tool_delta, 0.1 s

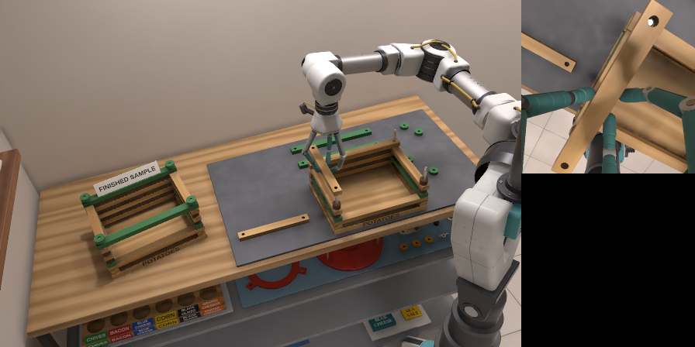R 87 961 1082, -3 100 1, 97 2 26, 28, tips 0 -23 200, 16 11 199, -15 11 199. Base. Camera 1144, -7 66 74, 99 11 0

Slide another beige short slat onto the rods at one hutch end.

R500500502500500500485t500504499i498497499m502497499 B500500500
